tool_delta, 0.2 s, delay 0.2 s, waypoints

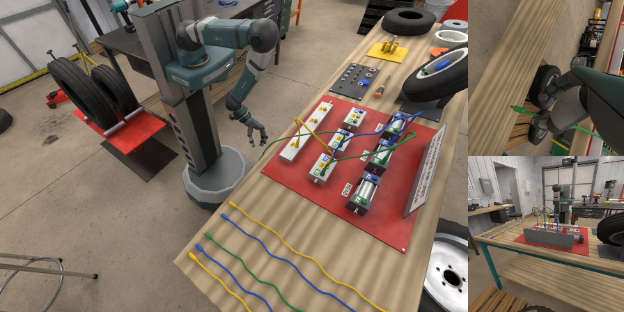R 52 802 714, 3 72 -69, 94 22 26, 27, tips 15 26 124, 24 68 125, 6 68 125. Base. Camera 1570, -7 78 62, 100 8 0

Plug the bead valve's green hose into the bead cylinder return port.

R504503505500499500501t500500500i500500500m500500500 B500500500
